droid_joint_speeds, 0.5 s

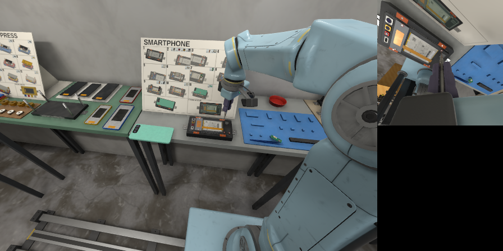R joints -4 6 14 101 -27 86 -55, 445 114 98, 1 0 -100, 74 -67 1, 7. Torso joints 258. Base. Head 8 46. Camera 19 196 427, 69 10 -72, 14 -99 0

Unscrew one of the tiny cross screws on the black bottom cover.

[0.31, 0.01, 0.33, 0.00, -0.03, 0.01, -1.79, 1.00, 0.000, 0.000, 0.000, 0.000, 0.00, 0.00]
